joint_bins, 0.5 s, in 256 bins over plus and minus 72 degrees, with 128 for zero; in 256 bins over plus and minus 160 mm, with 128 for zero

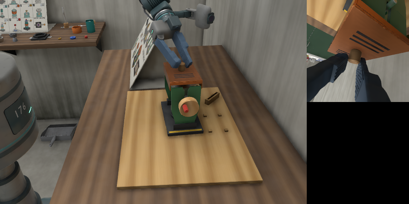R joints -21 50 92 112 -62 -46, 674 27 1050, 32 -75 -57, 91 41 -2, 21. Torso joints 307. Base. Camera 569 -651 1362, 1 84 -55, 100 -3 -4

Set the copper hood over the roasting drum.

130 128 129 126 130 129 26 128 128 128 128
